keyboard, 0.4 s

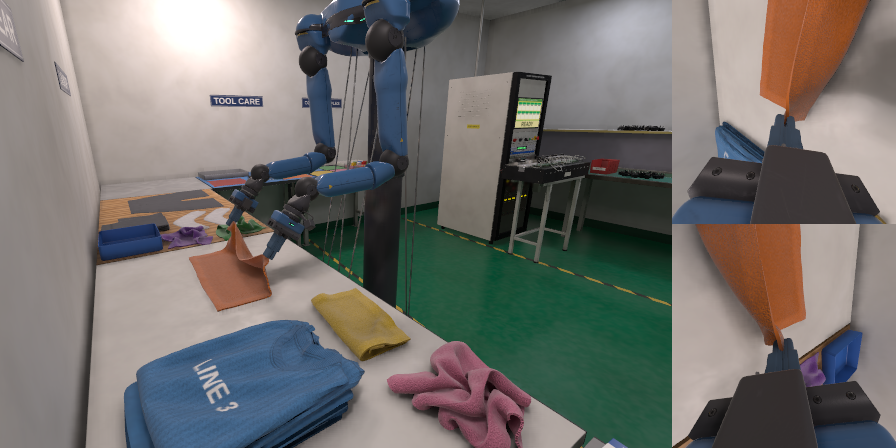R -407 378 1253, -50 80 -33, -67 -60 -44, 3. L -199 378 936, -50 80 -33, 67 60 44, 3. Base. Camera 1278, 0 29 96, 100 1 0

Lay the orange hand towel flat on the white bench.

R> d39 f37 w25 x3 L> d39 f38 w25 x3
